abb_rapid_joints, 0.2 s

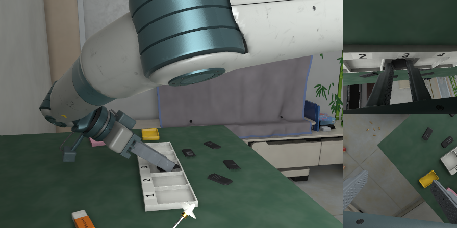R joints 107 5 -90 71 -74 97 -113, 643 53 272, 0 0 -100, 0 100 0, 128. L joints 81 62 -104 77 143 -82 -113, 525 363 21, -33 -72 -61, 91 -41 0, 27. Torso joints 602. Camera 117 867 307, 59 -77 -25, -79 -61 1
T_ROB_R: MoveAbsJ [107.3,4.9,-89.9,71.2,-74.3,96.8,-112.7], vmax, fine, tool0;
T_ROB_R: g_MoveTo 128.0;
T_ROB_L: MoveAbsJ [81.1,61.7,-104.5,77.3,142.6,-82.3,-113.3], vmax, fine, tool0;
T_ROB_L: g_MoveTo 27.0;
Set_torso [601.5];

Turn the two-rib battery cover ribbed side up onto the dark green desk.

T_ROB_L: MoveAbsJ [81.8,61.9,-104.4,77.9,142.3,-82.4,-112.5], vmax, fine, tool0;
T_ROB_L: g_MoveTo 24.2;
